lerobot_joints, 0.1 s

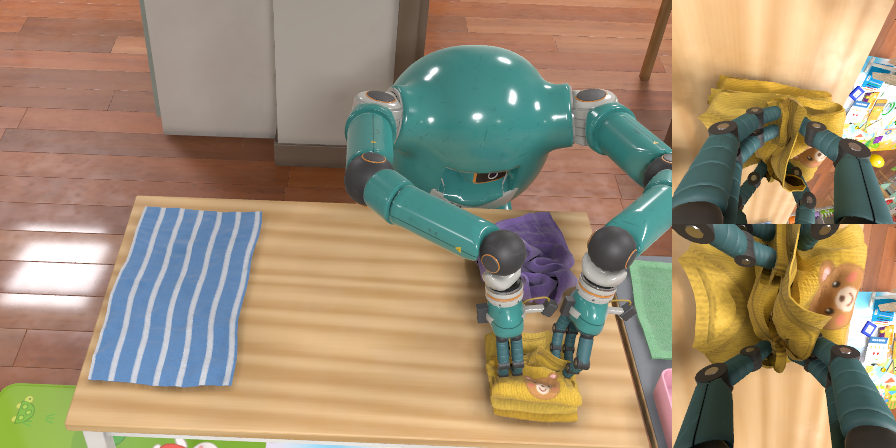R joints 141 43 -86 57 106 -83 46, 694 -48 834, 16 15 -97, 99 -4 16, 16, tips 0 -22 145, 12 12 146, -12 11 146. L joints 139 43 -80 57 -80 85 45, 699 50 840, 19 -16 -97, 98 1 19, 14, tips 0 20 145, 12 -11 146, -12 -11 146. Torso joints 220. Base. Camera 1581 -403 1993, -73 5 -68, 5 100 2
{"right_j1.pos": 141.0, "right_j2.pos": 43.0, "right_j3.pos": -86.2, "right_j4.pos": 57.1, "right_j5.pos": 105.6, "right_j6.pos": -83.4, "right_j7.pos": 46.3, "right_grip.pos": 13, "right_thumb_x.pos": 0.0, "right_thumb_y.pos": -21.7, "right_thumb_z.pos": 144.9, "right_index_x.pos": 11.5, "right_index_y.pos": 11.9, "right_index_z.pos": 146.4, "right_middle_x.pos": -11.5, "right_middle_y.pos": 11.4, "right_middle_z.pos": 146.2, "left_j1.pos": 138.5, "left_j2.pos": 43.1, "left_j3.pos": -79.8, "left_j4.pos": 56.8, "left_j5.pos": -79.7, "left_j6.pos": 85.4, "left_j7.pos": 44.6, "left_grip.pos": 11, "left_thumb_x.pos": 0.0, "left_thumb_y.pos": 20.0, "left_thumb_z.pos": 144.8, "left_index_x.pos": 11.5, "left_index_y.pos": -11.0, "left_index_z.pos": 145.9, "left_middle_x.pos": -11.5, "left_middle_y.pos": -11.5, "left_middle_z.pos": 146.2, "t1.pos": 220.0, "forward.pos": 0.0, "left.pos": 0.0, "turn_left.pos": 0.0}

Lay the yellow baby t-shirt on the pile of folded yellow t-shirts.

{"right_j1.pos": 140.9, "right_j2.pos": 43.0, "right_j3.pos": -86.2, "right_j4.pos": 57.2, "right_j5.pos": 105.5, "right_j6.pos": -83.2, "right_j7.pos": 46.3, "right_grip.pos": 13, "right_thumb_x.pos": 0.0, "right_thumb_y.pos": -21.0, "right_thumb_z.pos": 144.9, "right_index_x.pos": 11.5, "right_index_y.pos": 11.3, "right_index_z.pos": 146.2, "right_middle_x.pos": -11.5, "right_middle_y.pos": 11.6, "right_middle_z.pos": 146.3, "left_j1.pos": 138.3, "left_j2.pos": 43.2, "left_j3.pos": -79.9, "left_j4.pos": 57.1, "left_j5.pos": -79.8, "left_j6.pos": 85.2, "left_j7.pos": 44.8, "left_grip.pos": 11, "left_thumb_x.pos": 0.0, "left_thumb_y.pos": 20.3, "left_thumb_z.pos": 144.9, "left_index_x.pos": 11.5, "left_index_y.pos": -10.9, "left_index_z.pos": 145.9, "left_middle_x.pos": -11.5, "left_middle_y.pos": -11.8, "left_middle_z.pos": 146.4, "t1.pos": 219.9, "forward.pos": 0.0, "left.pos": -0.2, "turn_left.pos": 0.0}
